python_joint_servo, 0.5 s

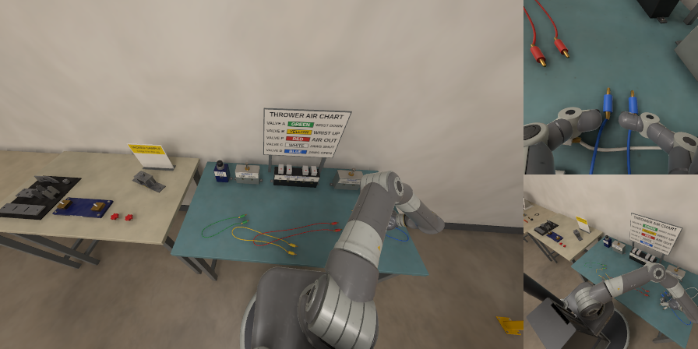R joints 25 83 -47 77 53 112 -116, 532 -338 25, 37 60 -71, 91 -38 15, 20, tips 0 -23 158, 30 124 157, 0 20 160, -30 124 157. Torso joints 869. Base. Head 6 49. Camera 18 164 916, 66 7 -75, 10 -99 0
arm.servo_j([0.431, 1.447, -0.829, 1.336, 0.931, 1.960, -2.027])
arm.gripper.move(0.020)
arm.move_thumb(0.000, -0.023, 0.158)
arm.move_index(0.030, 0.124, 0.157)
arm.move_middle(0.000, 0.020, 0.160)
arm.move_ring(-0.030, 0.124, 0.157)
torso.move(0.869)
base.move(0.000, 0.000, 0.000)
head.move(0.102, 0.851)

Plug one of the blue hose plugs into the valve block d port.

arm.servo_j([0.416, 1.464, -0.818, 1.340, 0.964, 1.933, -2.018])
arm.gripper.move(0.021)
arm.move_index(0.030, 0.125, 0.157)
arm.move_ring(-0.030, 0.125, 0.157)
head.move(0.100, 0.851)
